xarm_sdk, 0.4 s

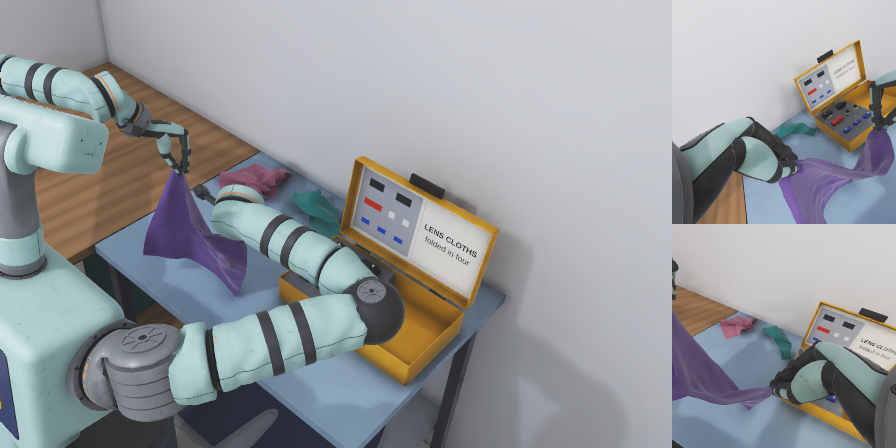R 438 -15 1031, -6 48 -87, 100 -3 -9, 0, tips 11 37 104, 18 39 104, 3 39 106. L 440 148 1096, -1 -34 -94, -100 6 -1, 0, tips 12 -33 105, 18 -43 106, 4 -40 106. Base. Camera -220 -754 1910, 60 47 -65, 65 -76 6
right.set_servo_cartesian([438.2, -14.6, 1031.1, -174.3, -28.4, 85.5])
right.set_gripper_position(0)
right.move_thumb(10.7, 36.7, 103.8)
right.move_index(17.7, 38.8, 104.3)
right.move_middle(2.7, 39.3, 106.4)
left.set_servo_cartesian([440.4, 148.3, 1095.8, -179.5, -19.7, -93.6])
left.set_gripper_position(0)
left.move_thumb(12.3, -32.8, 104.5)
left.move_index(18.1, -42.6, 105.6)
left.move_middle(4.1, -40.4, 105.8)
base.move(0.0, 0.0, 0.0)

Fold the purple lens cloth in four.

right.set_servo_cartesian([439.4, 2.4, 1049.3, -178.3, -17.2, 88.6])
right.set_gripper_position(3)
right.move_thumb(15.9, 62.2, 89.8)
right.move_index(15.3, 21.5, 94.6)
right.move_middle(4.7, 28.8, 100.0)
left.set_servo_cartesian([440.5, 189.1, 1075.5, -180.0, -25.8, -91.1])
left.move_thumb(16.4, -60.2, 91.0)
left.move_index(15.9, -22.9, 95.7)
left.move_middle(4.2, -29.9, 99.5)
base.move(0.0, 0.1, 0.0)
